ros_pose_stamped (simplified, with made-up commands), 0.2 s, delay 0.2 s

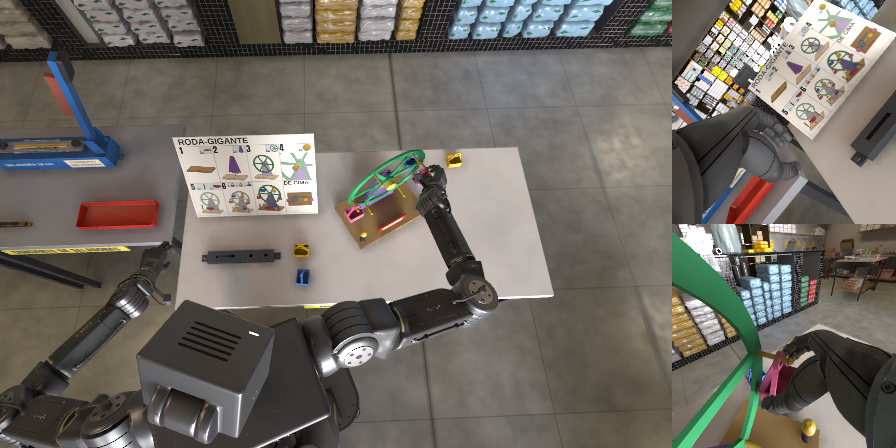R 451 -645 187, 67 11 -74, 16 -99 0, 55, tips 12 5 105, 20 73 105, 6 73 105, -8 33 55, -18 34 49. L 497 178 161, 37 -9 -93, -78 51 -36, 28, tips 13 -19 104, 20 -59 105, 5 -60 105, -8 -34 55, -18 -32 50. Base. Camera 33 -164 1228, 33 -14 -93, -38 -93 1
right_pose: {position: {x: 0.4514, y: -0.6451, z: 0.1875}, orientation: {x: -0.929, y: -0.075, z: -0.363, w: 0.029}}
right_gripper: {position: 0.0551}
right_thumb: {thumb_x: 0.0124, thumb_y: 0.0053, thumb_z: 0.1046}
right_index: {index_x: 0.0203, index_y: 0.0732, index_z: 0.1053}
right_middle: {middle_x: 0.0056, middle_y: 0.0728, middle_z: 0.1053}
right_ring: {ring_x: -0.0081, ring_y: 0.0334, ring_z: 0.0550}
right_little: {little_x: -0.0183, little_y: 0.0335, little_z: 0.0486}
left_pose: {position: {x: 0.4967, y: 0.1776, z: 0.1613}, orientation: {x: -0.474, y: 0.859, z: -0.132, w: 0.140}}
left_gripper: {position: 0.0280}
left_thumb: {thumb_x: 0.0125, thumb_y: -0.0189, thumb_z: 0.1044}
left_index: {index_x: 0.0198, index_y: -0.0593, index_z: 0.1053}
left_middle: {middle_x: 0.0051, middle_y: -0.0597, middle_z: 0.1051}
left_ring: {ring_x: -0.0084, ring_y: -0.0336, ring_z: 0.0553}
left_little: {little_x: -0.0177, little_y: -0.0322, little_z: 0.0496}
base: {forward: 0.0000, left: 0.0000, turn_left: 0.000}

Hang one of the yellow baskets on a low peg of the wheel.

right_pose: {position: {x: 0.4202, y: -0.6489, z: 0.2157}, orientation: {x: -0.928, y: -0.069, z: -0.364, w: 0.026}}
right_gripper: {position: 0.0592}
right_thumb: {thumb_x: 0.0124, thumb_y: 0.0033, thumb_z: 0.1046}
right_index: {index_x: 0.0203, index_y: 0.0752, index_z: 0.1053}
right_middle: {middle_x: 0.0056, middle_y: 0.0758, middle_z: 0.1053}
right_ring: {ring_x: -0.0082, ring_y: 0.0334, ring_z: 0.0551}
right_little: {little_x: -0.0178, little_y: 0.0332, little_z: 0.0494}
left_pose: {position: {x: 0.4968, y: 0.1775, z: 0.1613}, orientation: {x: -0.474, y: 0.859, z: -0.132, w: 0.140}}
left_gripper: {position: 0.0277}
left_thumb: {thumb_x: 0.0126, thumb_y: -0.0188, thumb_z: 0.1044}
left_index: {index_x: 0.0197, index_y: -0.0589, index_z: 0.1053}
left_ring: {ring_x: -0.0085, ring_y: -0.0341, ring_z: 0.0554}
left_little: {little_x: -0.0182, little_y: -0.0324, little_z: 0.0493}
base: {forward: -0.0001, left: -0.0002, turn_left: 0.000}
